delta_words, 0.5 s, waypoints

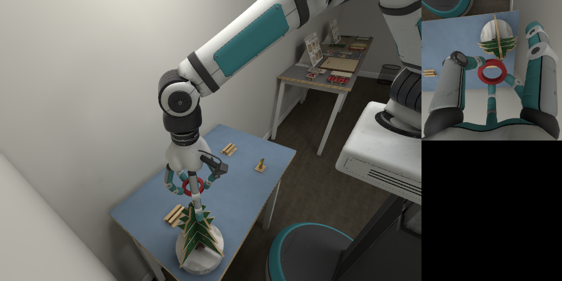R -64 398 339, 1 100 0, -100 1 10, 52, tips 0 -32 146, 89 -29 145, 20 28 146, -20 28 146, -89 -29 145. Camera 702, -3 61 79, 100 5 0

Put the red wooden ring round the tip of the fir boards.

R left 4 down 15 near 26 tipaway 0 close 15t500513495i501500499m494491496r506491496l500500500
